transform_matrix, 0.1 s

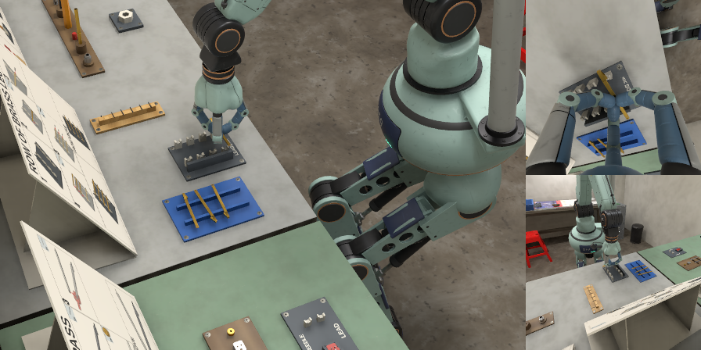R 430 119 837, 0 0 -100, -75 66 0, 1, tips 0 -5 133, 10 6 132, -7 4 132. Camera 615 1378 2005, -15 -69 -71, -98 18 4
matrix: -0.659 -0.753 0.002 0.430 -0.753 0.659 0.004 0.119 -0.004 0.001 -1.000 0.837; gripper: 0.001; thumb: 0.000 -0.005 0.133; index: 0.010 0.006 0.132; middle: -0.007 0.004 0.132

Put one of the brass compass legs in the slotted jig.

matrix: -0.659 -0.752 0.003 0.430 -0.752 0.659 -0.002 0.113 0.000 -0.003 -1.000 0.834; gripper: 0.000; thumb: 0.000 -0.002 0.130; index: 0.006 0.004 0.129; middle: -0.003 0.002 0.129
